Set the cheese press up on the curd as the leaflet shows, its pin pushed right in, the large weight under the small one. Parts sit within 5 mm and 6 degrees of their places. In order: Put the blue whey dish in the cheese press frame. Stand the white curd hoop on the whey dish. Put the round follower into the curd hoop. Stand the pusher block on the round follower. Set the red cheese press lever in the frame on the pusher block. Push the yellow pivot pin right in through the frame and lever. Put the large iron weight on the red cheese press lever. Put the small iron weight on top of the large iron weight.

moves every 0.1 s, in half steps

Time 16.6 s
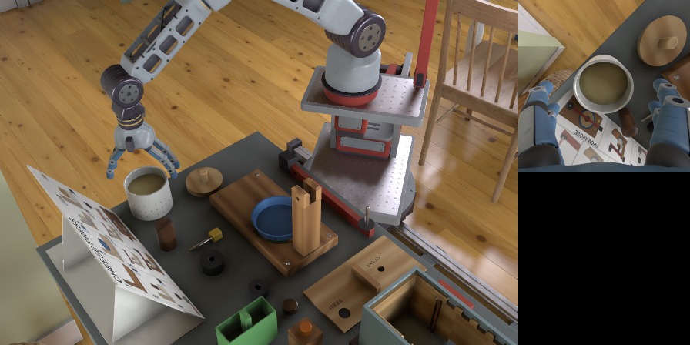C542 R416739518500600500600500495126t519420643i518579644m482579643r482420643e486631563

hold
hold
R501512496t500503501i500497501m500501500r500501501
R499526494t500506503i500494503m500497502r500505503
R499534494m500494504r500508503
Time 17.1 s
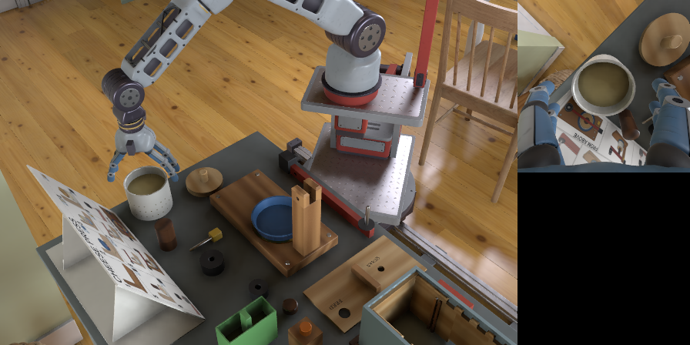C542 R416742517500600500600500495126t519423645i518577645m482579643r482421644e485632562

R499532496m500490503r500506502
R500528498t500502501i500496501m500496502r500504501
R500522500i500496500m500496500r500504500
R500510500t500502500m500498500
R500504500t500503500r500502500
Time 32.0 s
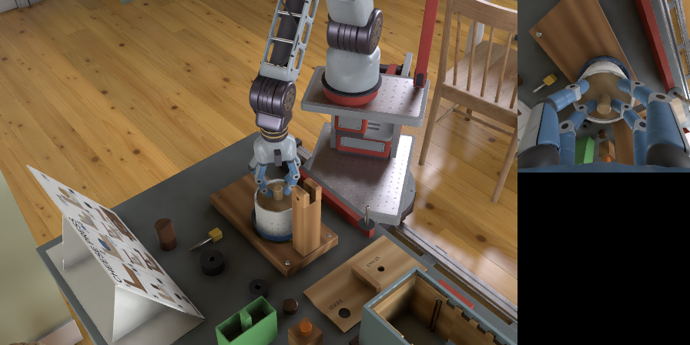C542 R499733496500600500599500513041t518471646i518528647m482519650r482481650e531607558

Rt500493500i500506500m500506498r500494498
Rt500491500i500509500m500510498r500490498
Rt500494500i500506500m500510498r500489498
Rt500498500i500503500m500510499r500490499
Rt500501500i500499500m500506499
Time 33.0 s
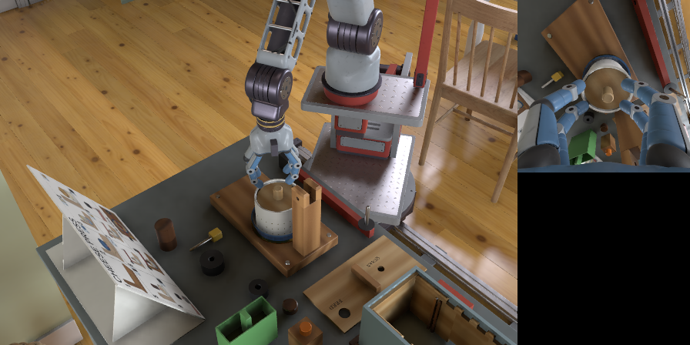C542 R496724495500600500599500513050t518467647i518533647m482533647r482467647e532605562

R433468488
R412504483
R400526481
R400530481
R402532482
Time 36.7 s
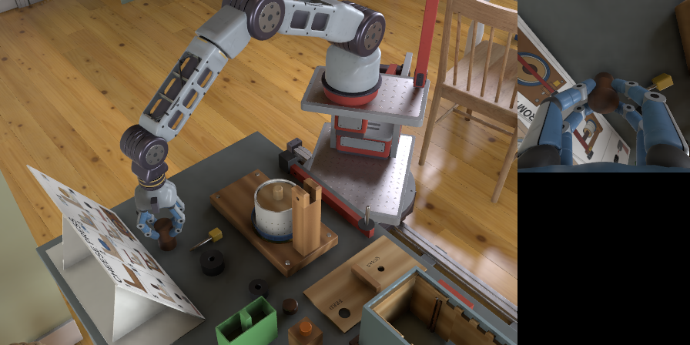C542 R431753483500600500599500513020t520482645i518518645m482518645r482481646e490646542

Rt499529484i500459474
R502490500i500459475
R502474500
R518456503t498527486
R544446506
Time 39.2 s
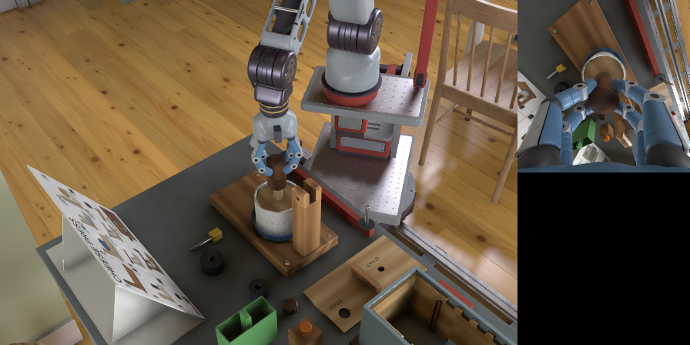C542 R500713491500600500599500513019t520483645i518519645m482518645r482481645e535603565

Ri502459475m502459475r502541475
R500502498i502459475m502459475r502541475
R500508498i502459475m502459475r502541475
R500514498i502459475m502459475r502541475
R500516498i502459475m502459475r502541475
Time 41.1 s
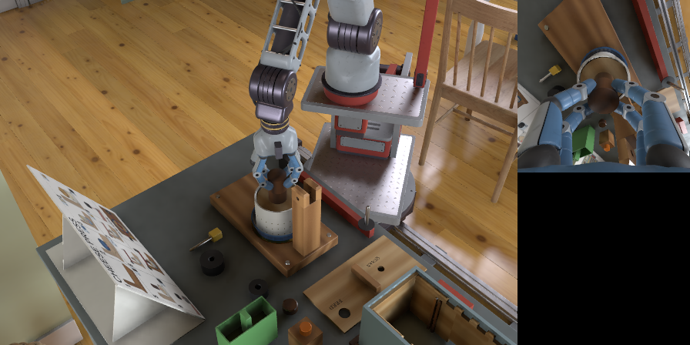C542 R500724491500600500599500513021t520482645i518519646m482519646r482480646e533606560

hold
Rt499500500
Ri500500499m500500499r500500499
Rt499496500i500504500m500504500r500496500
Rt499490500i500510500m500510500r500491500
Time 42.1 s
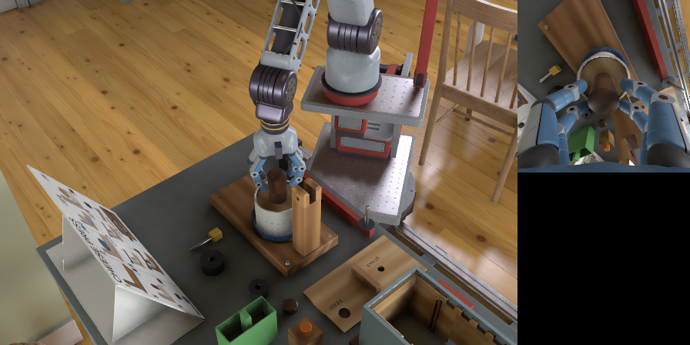C542 R500724491500600500599500513046t519469647i518531647m482531647r482469647e533606560

R500474500
R505454509500496500500
R515442524500490500500
R528446546500482500500
R541470569500472500500
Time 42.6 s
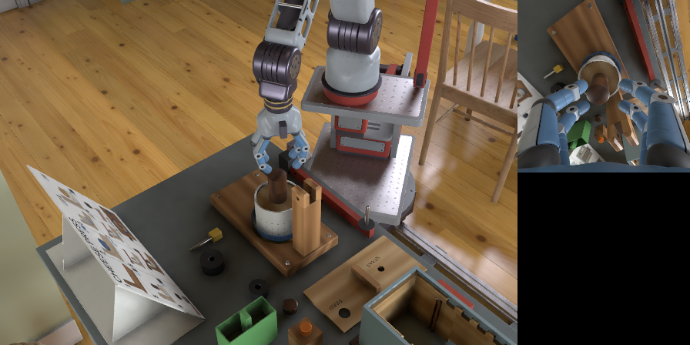C542 R503712496500600500598500520045t518469646i518531647m482531647r482469647e537600569

R549496582500468500500
R550514584502468500500
R546534575502470500500
R539556564500474500500
R531574553500478498500
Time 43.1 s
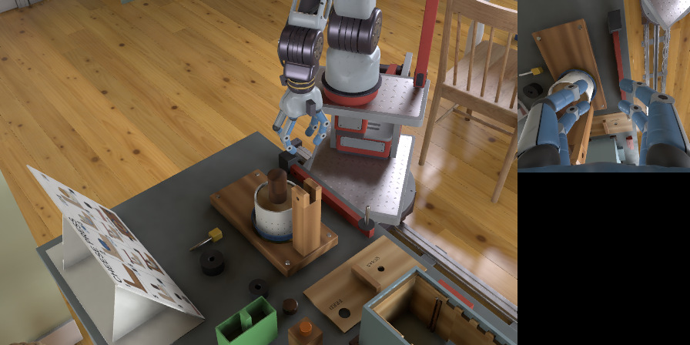C542 R515718517500600500588501547045t518470646i518531647m482531647r482469647e545595583

R526584544502482498500
R523590538502484500500
R521590533500486500500
R516588527500490500500
R510586516
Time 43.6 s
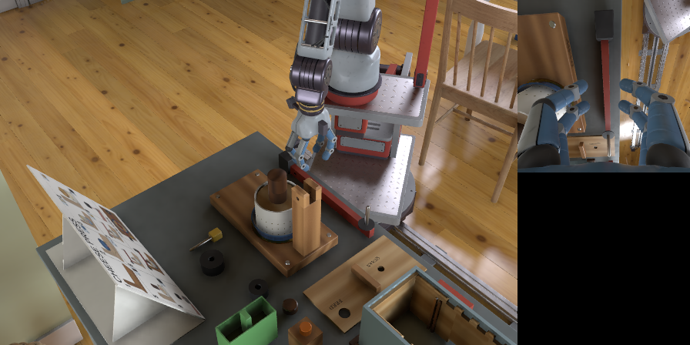C542 R521742527500600501581500559045t518470646i518531647m482531647r482469647e540599572

R503572507500498500500
R500550502
R500526500
R500510500
hold
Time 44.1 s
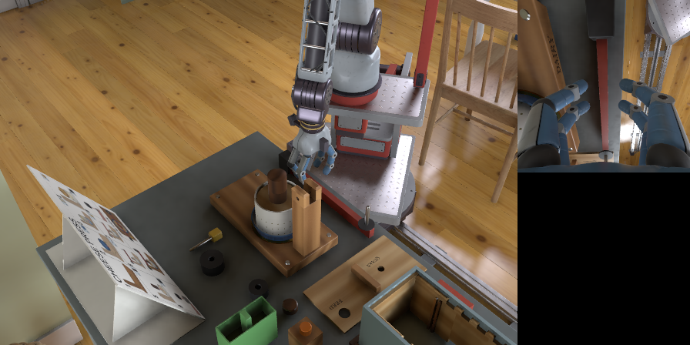C542 R522754528500600501580500560045t518470646i518531647m482531647r482469647e536604561

hold
hold
R500514500t500503500i500496500m500497500r500504500
R498528500t500505500i500495500m500495500r500505500
R498536500i500495500m500495500r500505500
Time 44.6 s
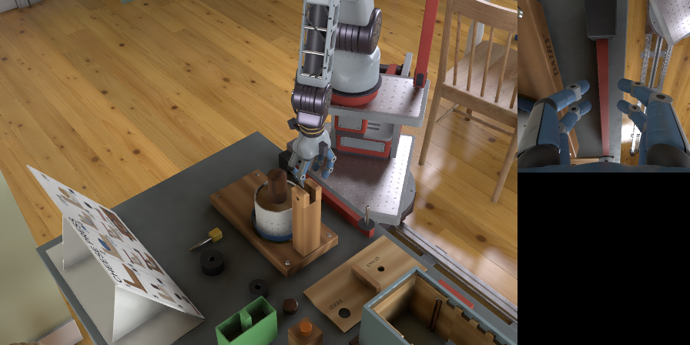C542 R522758528500600501580500560038t518473646i518527647m482528647r482473647e535606559

R500534500t500503499i500495499m500495499r500505499
R500528500t500510497i500485496m500485496r500515496
R500520500t500501500i500497500m500498500r500503500
R500512500i500503501m500503501r500497501
Rm500507502
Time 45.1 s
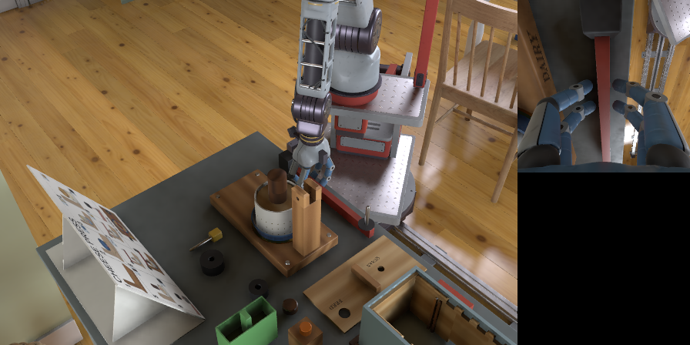C542 R522764528500600501580500559030t518476646i518522646m482523646r482478646e532610552

Rt500498501
hold
Rt500501500i500498500m500499500r500502500
Rt500505500i500495500m500495500r500505500
Rt500508500i500491500m500491500r500509500
Rt500510500i500489500m500489500r500511500
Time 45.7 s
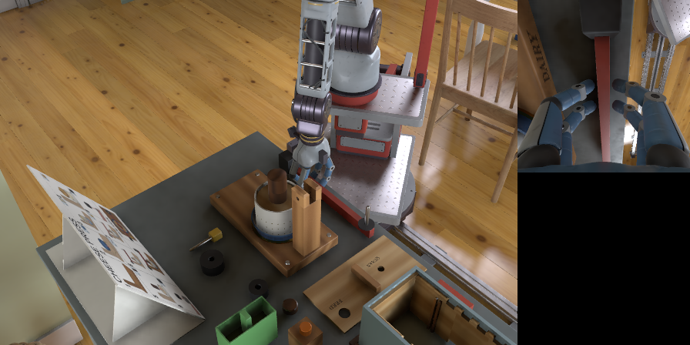C542 R522764528500600501580500560021t518481647i518519647m482519647r482481647e532610552

Rt500508500i500492500r500508500
Rt500509497i500488496m500488496r500512496
Rt500518491i500473486m500474486r500526486
Rt500528483i500460473m500461474r500539474
Rm500461474r500538474
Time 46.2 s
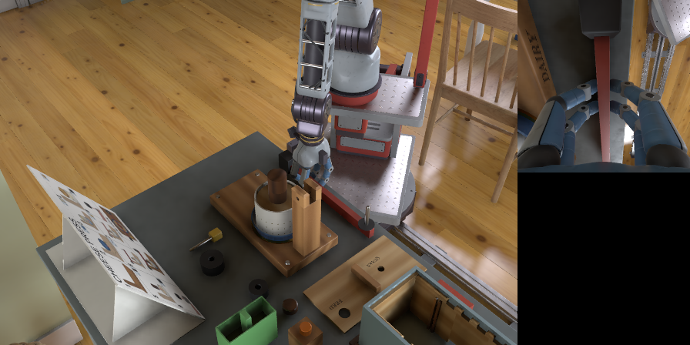C542 R522764528500600501580500560009t518487646i518513646m482513645r482488645e532610552

Rt500528483i500460472m500460473r500539473
Rt500528483i500459472
Rm500460472
Rr500539473
hold
hold
R500496500
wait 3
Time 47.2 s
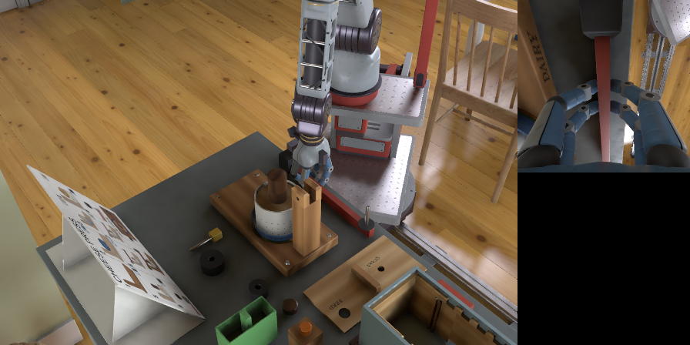C542 R522764528500600501580500560009t518488645i518513646m482513645r482488645e532610552

R500476500
R500452500
R500422500498500500500
R500402498
R502388500
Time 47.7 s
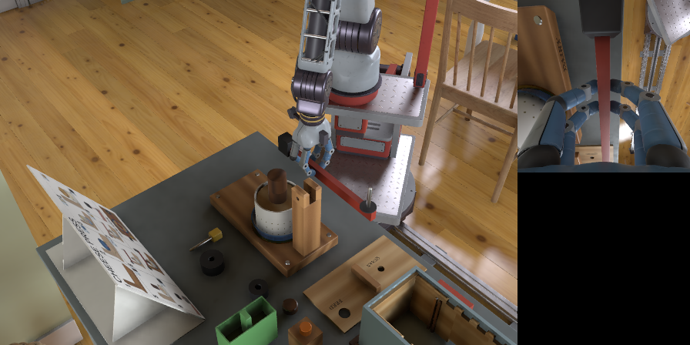C542 R522749528500600500580500560009t518488645i518513646m482513645r482488645e538601567

R500388500
R500386500
R500388500
R500388498500502500500
R499390496500506500500
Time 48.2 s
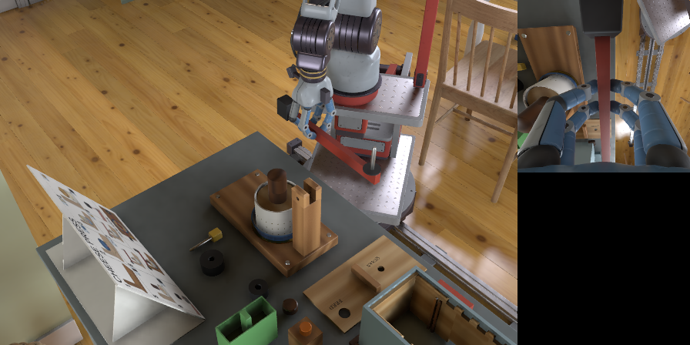C542 R522715528499600500581500559009t518488645i518513646m482513645r482488645e549593593

R497406492500518498500
R494428485500530498500
R493456481500536500500
R495476481500536500500
R493490479500536500500
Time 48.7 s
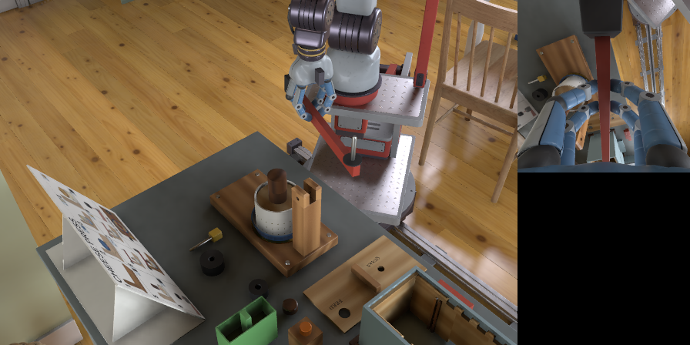C542 R520702524500600500593500536009t518488645i518513646m482513645r482488645e552592599

R493496481500538500500
R493496481498538500500
R495496481498538500500
R495496481498538500500
R493496481498536500500
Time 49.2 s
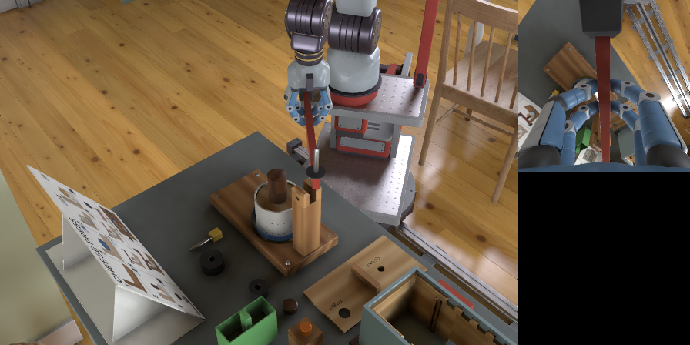C542 R519701518500600500600500498009t518488645i518513646m482513645r482488645e550592595

R492496483498536500500
R495496481498538500500
R495496481500538500500
R493496481500536500500
R493496481498536500500
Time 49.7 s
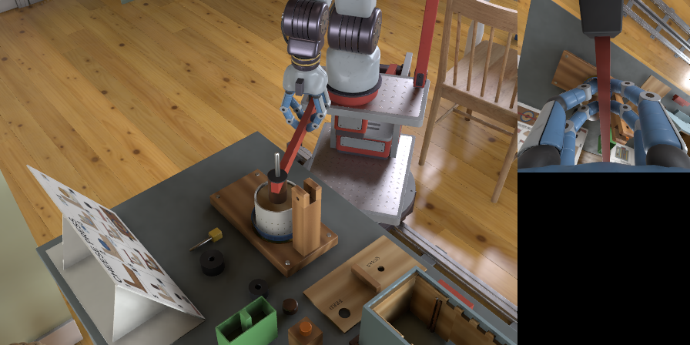C542 R517701513500600500593500463009t518488645i518513646m482513645r482488645e548593590

R494496483498538500500
R494496483498538500500
R495496481500536500500
R493496481500536500500
R493496481498536500500
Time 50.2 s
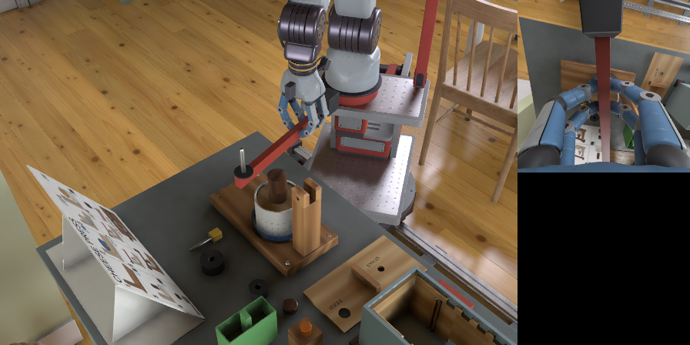C542 R515701508500600500577500436009t518488645i518513646m482513645r482488645e547594586

R494494483498538500500
R495496481500538500500i500459471
R493496481500536500500
R492496483500536500500
R494494483498538502500
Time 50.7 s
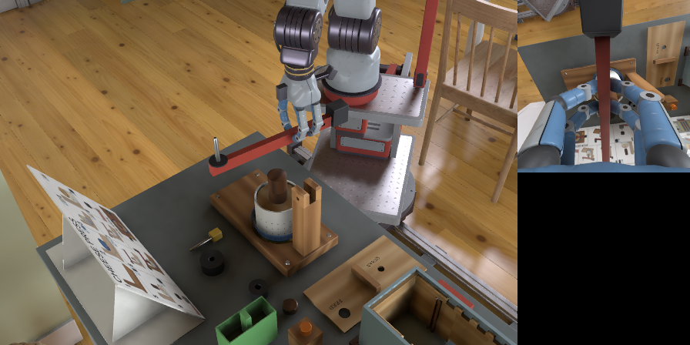C542 R513700503500600500546500411009t518488645i518513645m482513645r482488645e545595582

R495496481498538502500
R495496481500536500500
R493496481500536500500
R493496481500538500500
R493496481500538500500
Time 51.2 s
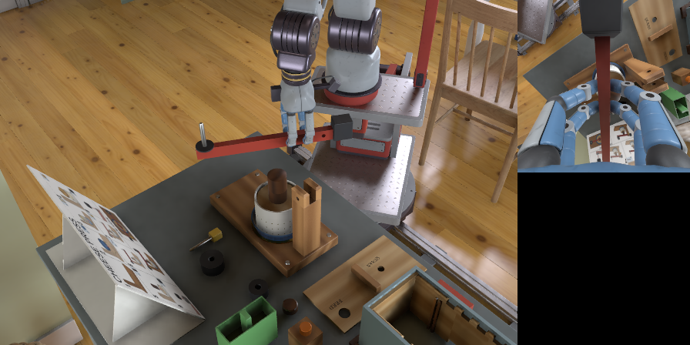C542 R511700498500600500512500401009t518488645i518513645m482513645r482488645e543597578

R495496481498538500500
R494494483498536502500
R494496483500536502500
R495496481500538500500
R493496481500538500500
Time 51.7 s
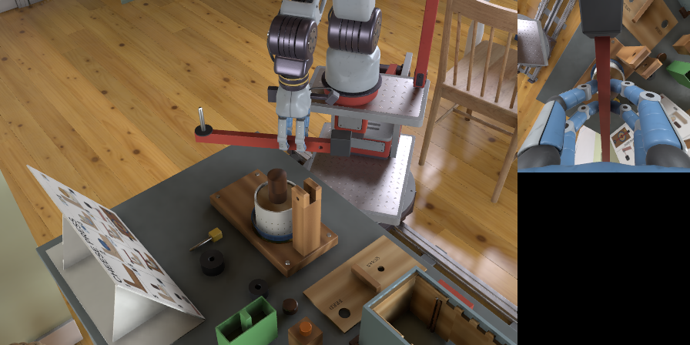C542 R510699493500600500477500403009t518488645i518513645m482513645r482488645e542598574

R492496483500536500500
R495496481500536500500
R494494483500534502500
R496496489500522502500
hold
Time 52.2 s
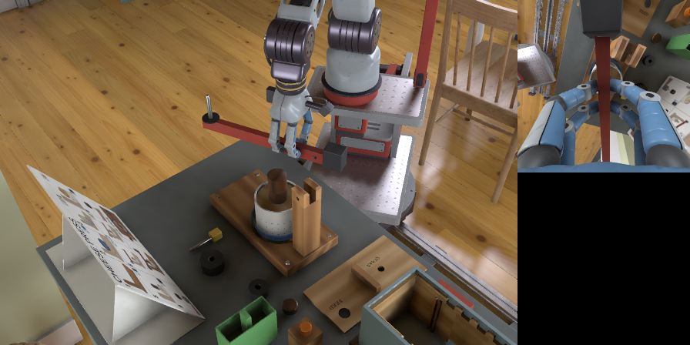C542 R508699489500600500451500413009t518488645i518513645m482513645r482488645e541600570

hold
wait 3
R502500500
hold
hold
hold
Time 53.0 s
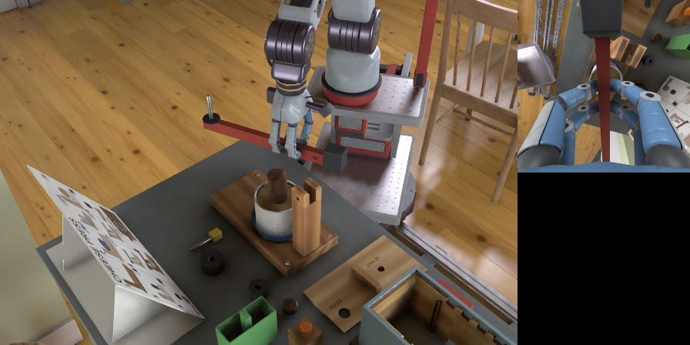C542 R508699489500600500452500412009t518488645i518513645m482513645r482488645e541600570

R497496493500516500500
R494496485500532500500
R493496481500538500500
R493496481500538500500
R494506483500536500500
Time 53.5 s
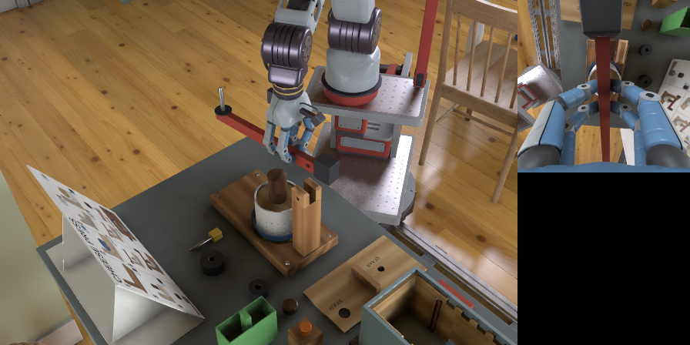C542 R507699485500600500431500428009t518488645i518513645m482513645r482488645e539601567

R494516483500530500500
R497526490500518502500
R498530498
R502518502
R500504500500500500500
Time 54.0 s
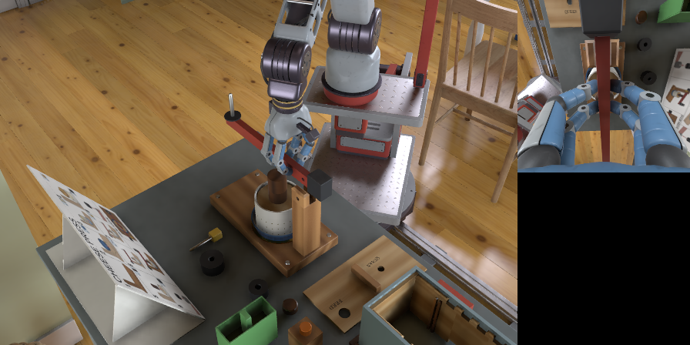C542 R506705483500600500421499439009t518488645i518513645m482513645r482488645e538603563

hold
hold
R502504500
R502514500
R502520500
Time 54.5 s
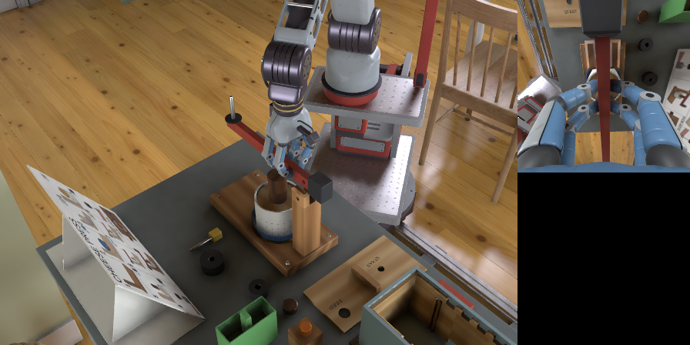C542 R506707483500600500421500439009t518488645i518513645m482513645r482488645e538603563

R500522500
R500528500
R500532500
R500526500
R500518500
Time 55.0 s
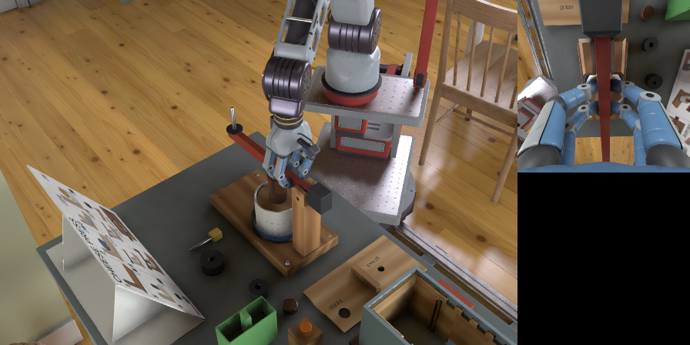C542 R506715483500600500421500439009t518488645i518513645m482513645r482488645e537605560

hold
hold
hold
R500498500
R500500500t500521488i500467480m500468481r500531482
Rt500508497i500487495m500488495r500511495
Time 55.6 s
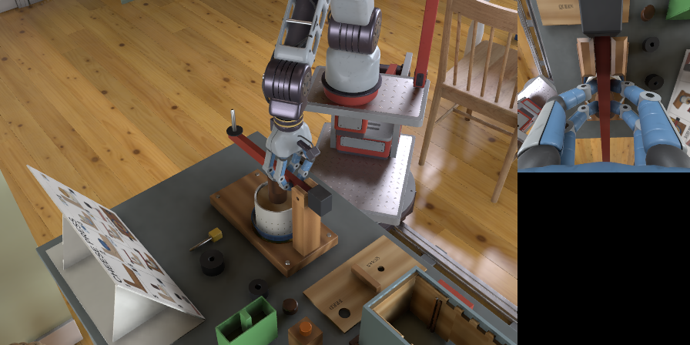C542 R506716483500600500421500439009t518488645i518513646m482513645r482488645e536605559

Rt500499500i500500501m500500501r500500501
Ri500501500m500501500r500499500
hold
Rt500500499i500500499m500500499r500500499
Rt500498499i500502499m500502499r500498499
Rt500493500i500507500m500507500r500492500
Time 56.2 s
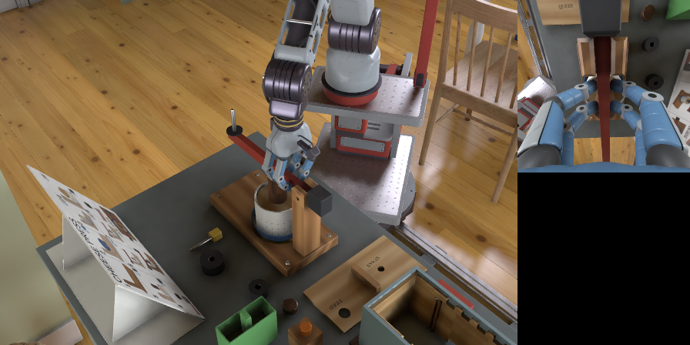C542 R506716483500600500421500439016t518484645i518516646m482517646r482485645e536605559

Rt500488501i500512500m500512500r500488500
Rt500490501i500510501m500509501r500490501
hold
hold
R500498500
R500482500
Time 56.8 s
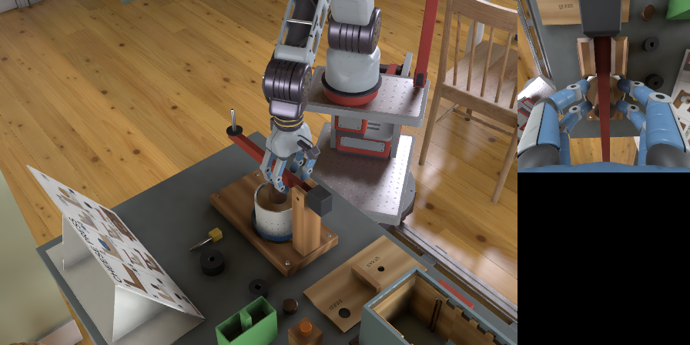C542 R506716483500600500421500439038t518473646i518527647m482526646r482474646e536605559

R500460500500498500500
R493440503500490500500
R483434504500482500500
R475454504500474500500
R469484504502468500500
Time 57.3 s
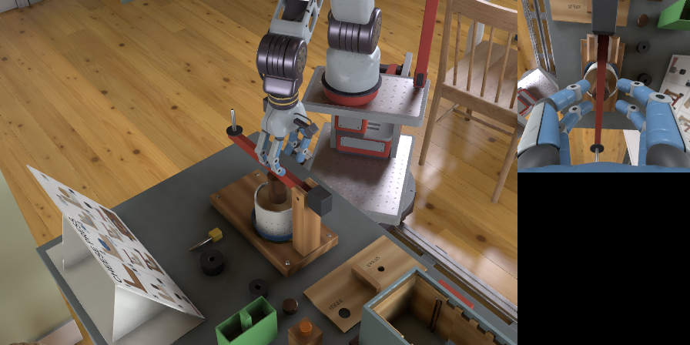C542 R503703483500600499429499429038t518473646i518527647m482526646r482474646e537603564

R465500505502466500500
R465506505500466500500
R465508505500464500500
R467510503500464500500
R467510505500464500500
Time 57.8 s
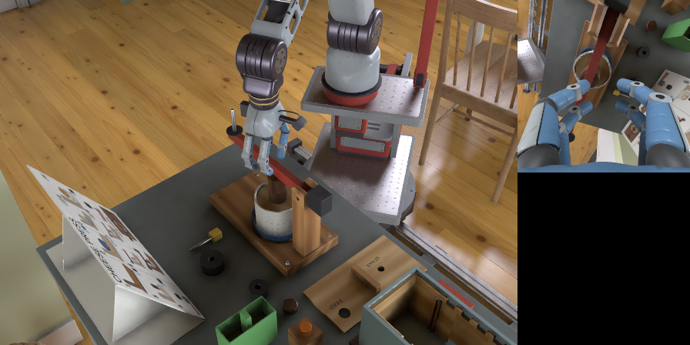C542 R494704485500600500456500410038t518473646i518527647m482526646r482474646e533604563

R467508505500464500500
R467508505500466500500
R465508505500466500500
R465510505500464502500
R467510505500464502500
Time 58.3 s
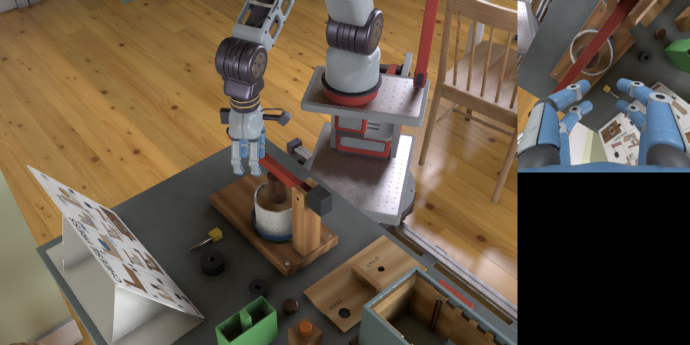C542 R485706486500600500489500401038t518473646i518527647m482526646r482474646e528606561

R467508505500464500500
R465508505502466500500
R465508505502466500500
R467508505500464500500
R467508505500464500500
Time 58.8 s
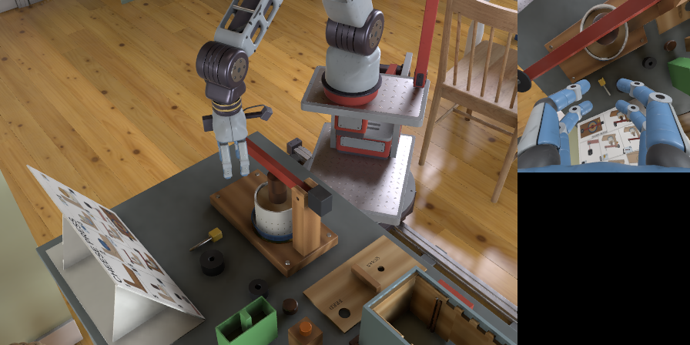C542 R475708488501600500522500403038t518473646i518527647m482526646r482474646e523609560

R467508505500464502500
R467512505500464502500
R467518505500466500500
R467538503500466500500
R469560504500468500500
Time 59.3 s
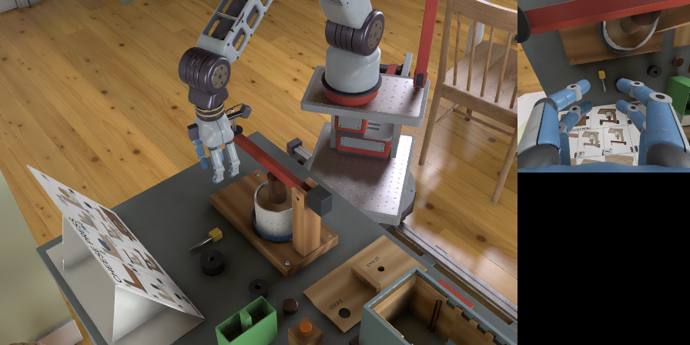C542 R467712489500600500550500414038t518473646i518527647m482526646r482474646e518612558

R477582503500478500500
R490598501500490500500
R498604500
R500604500500500502500
R500598500
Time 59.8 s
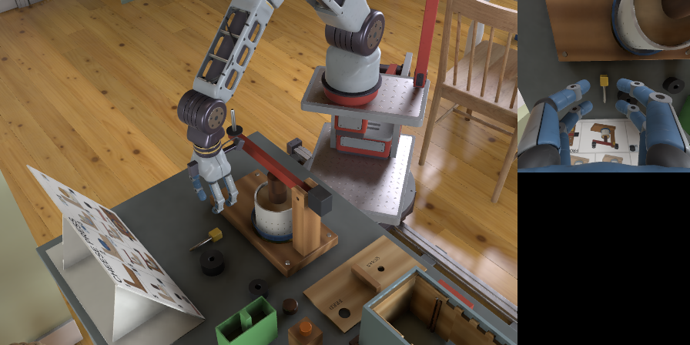C542 R463739489500600500562500422038t518473646i518527647m482526646r482474646e510621550

R500588500
R500566500
R500544500
R500520500
hold
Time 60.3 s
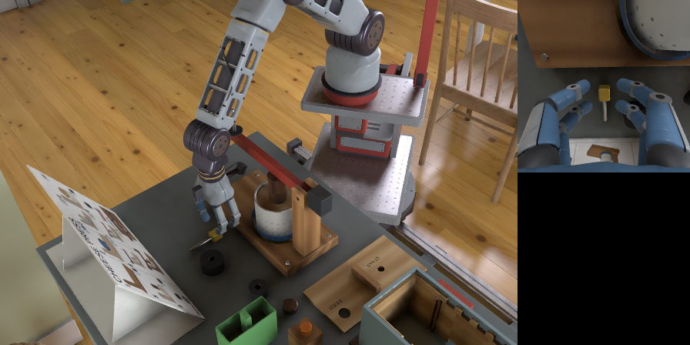C542 R463755489500600500562500421038t518473646i518527647m482526646r482474646e506629544

hold
hold
R502514500
R502528500
R502534500
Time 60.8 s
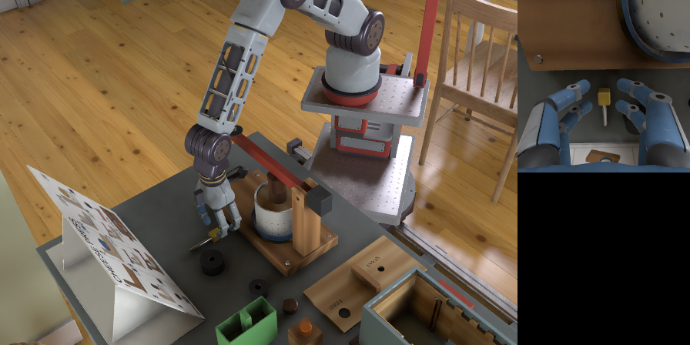C542 R464759490500600500562500421038t518473646i518527647m482526646r482474646e505630543

R500532500
R500528500
R500522500
hold
R500504500
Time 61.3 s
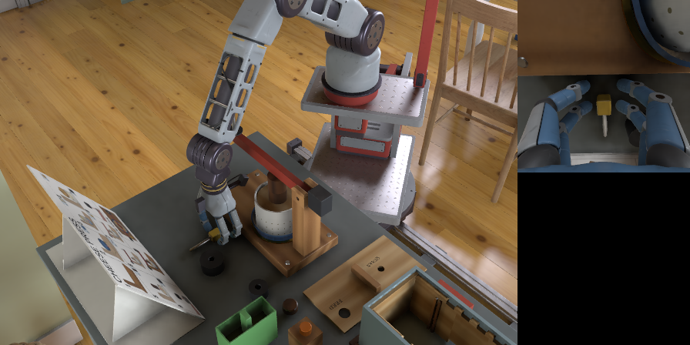C542 R464765489500600500562500421038t518473646i518527647m482526646r482474646e504634541

hold
hold
Rm500491502r500508502
hold
Rm500490501r500510501
Rm500488499r500512499
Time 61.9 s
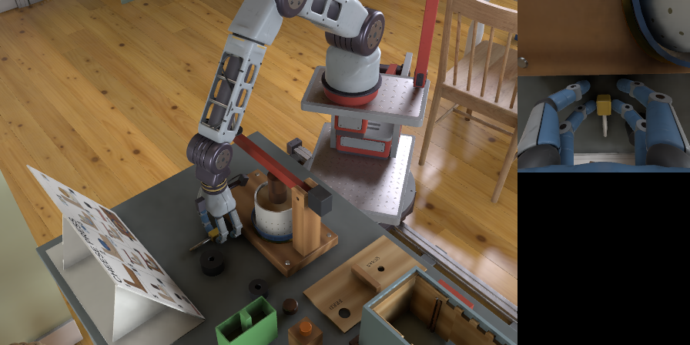C542 R464765490500600500562500421038t518473646i518527647m482518648r482482648e504634541

Rm500491498
Rm500486496r500514497
Rm500486496r500514496
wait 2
R500480500
R500456500m500486495
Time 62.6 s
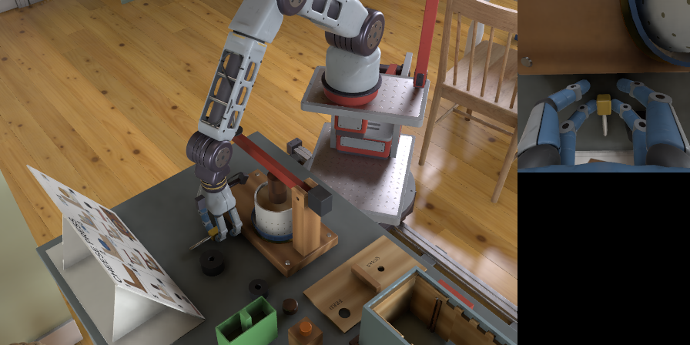C542 R464763490500600500562500421038t518473646i518527647m482516649r482483649e504633542

R500426500
R500406500
R500392500
R500390500
R500390500
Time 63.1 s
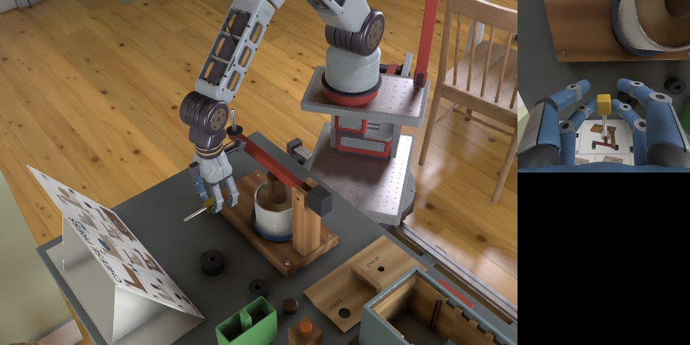C542 R464738490500600500562500421038t518473646i518527647m482516649r482483649e511620551

R500390500
R504390501
R512394500
R538408500
R566428502
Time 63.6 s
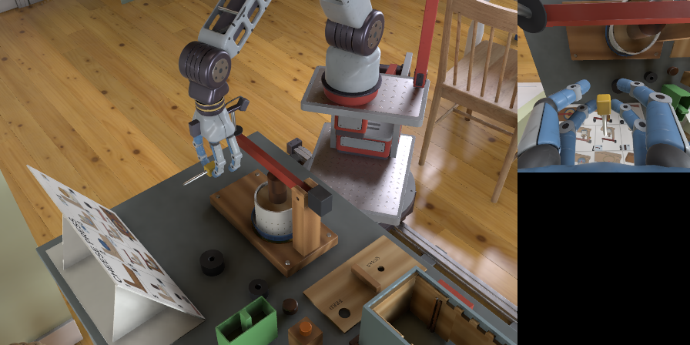C542 R470707490500600500562500421038t518473646i518527647m482516649r482483649e520610560

R591458503
R605484501500502500500
R611498500
R611500502
R609502502
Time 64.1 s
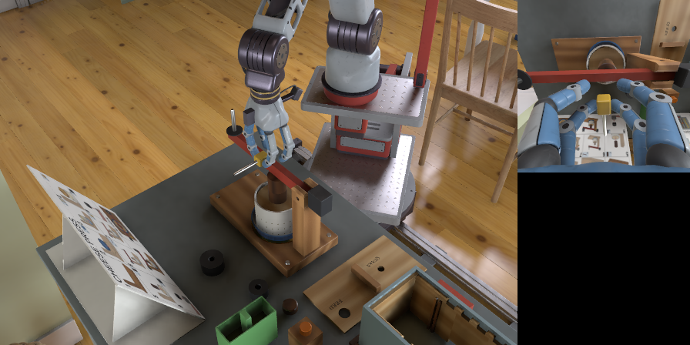C542 R495704490499600500561500421038t518473646i518527647m482516649r482483649e535602567

R611502502498500500500
R611502502
R611500504
R611502502
R607504501
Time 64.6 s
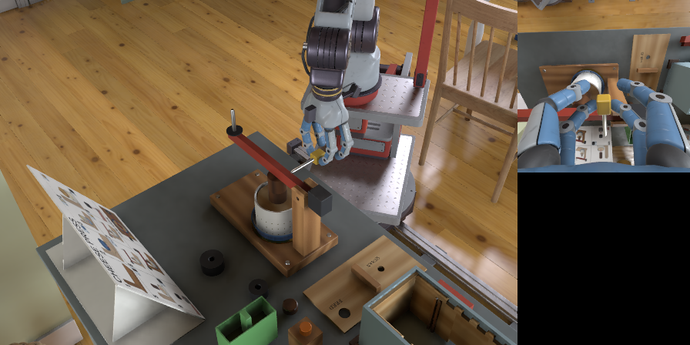C542 R529704490498600499561500421038t518473646i518527647m482516649r482483649e547598572

R589522501
R566540502
R536546501
R512538500
R500522500
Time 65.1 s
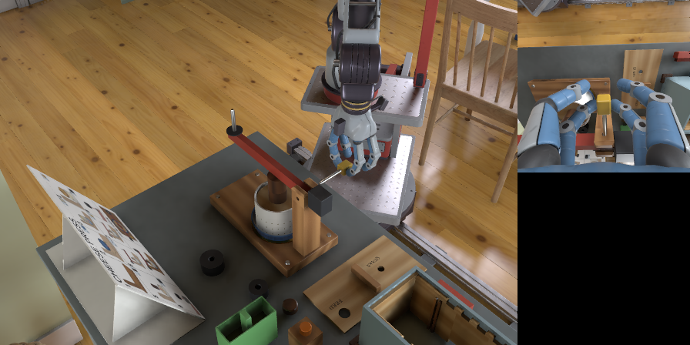C542 R540713491499600499561500421038t518473646i518527647m482516649r482483649e551599570

hold
R500500500
hold
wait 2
R494504499500502500500
R490510499
